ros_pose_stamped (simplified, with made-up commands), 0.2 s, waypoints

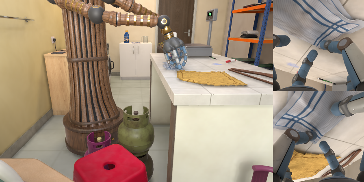R 748 409 860, 24 34 -91, 56 72 41, 16, tips 0 -19 179, 138 0 164, 0 17 178, -139 0 163. L 566 522 861, 17 36 -92, -62 -68 -39, 15, tips 0 18 179, 137 0 165, 1 -16 178, -137 0 165. Camera 1688 -356 1072, -86 41 -31, 44 90 0
right_pose: {position: {x: 0.7483, y: 0.4085, z: 0.8601}, orientation: {x: 0.315, y: 0.925, z: 0.203, w: 0.061}}
right_gripper: {position: 0.0157}
right_thumb: {thumb_x: 0.0000, thumb_y: -0.0187, thumb_z: 0.1790}
right_index: {index_x: 0.1384, index_y: 0.0000, index_z: 0.1640}
right_middle: {middle_x: -0.0003, middle_y: 0.0166, middle_z: 0.1776}
right_ring: {ring_x: -0.1394, ring_y: 0.0002, ring_z: 0.1634}
left_pose: {position: {x: 0.5663, y: 0.5220, z: 0.8609}, orientation: {x: -0.916, y: 0.344, z: -0.017, w: 0.205}}
left_gripper: {position: 0.0148}
left_thumb: {thumb_x: 0.0000, thumb_y: 0.0182, thumb_z: 0.1786}
left_index: {index_x: 0.1367, index_y: 0.0000, index_z: 0.1647}
left_middle: {middle_x: 0.0005, middle_y: -0.0162, middle_z: 0.1777}
left_ring: {ring_x: -0.1367, ring_y: 0.0000, ring_z: 0.1647}

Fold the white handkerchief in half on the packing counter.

right_pose: {position: {x: 0.7512, y: 0.4149, z: 0.8602}, orientation: {x: 0.316, y: 0.925, z: 0.204, w: 0.061}}
right_gripper: {position: 0.0218}
right_thumb: {thumb_x: 0.0000, thumb_y: -0.0203, thumb_z: 0.1788}
right_index: {index_x: 0.1458, index_y: 0.0000, index_z: 0.1573}
right_middle: {middle_x: 0.0001, middle_y: 0.0209, middle_z: 0.1792}
right_ring: {ring_x: -0.1459, ring_y: 0.0002, ring_z: 0.1578}
left_pose: {position: {x: 0.5698, y: 0.5275, z: 0.8608}, orientation: {x: -0.916, y: 0.344, z: -0.018, w: 0.206}}
left_gripper: {position: 0.0215}
left_thumb: {thumb_x: 0.0000, thumb_y: 0.0200, thumb_z: 0.1794}
left_index: {index_x: 0.1455, index_y: 0.0000, index_z: 0.1578}
left_middle: {middle_x: 0.0000, middle_y: -0.0205, middle_z: 0.1791}
left_ring: {ring_x: -0.1450, ring_y: 0.0000, ring_z: 0.1579}
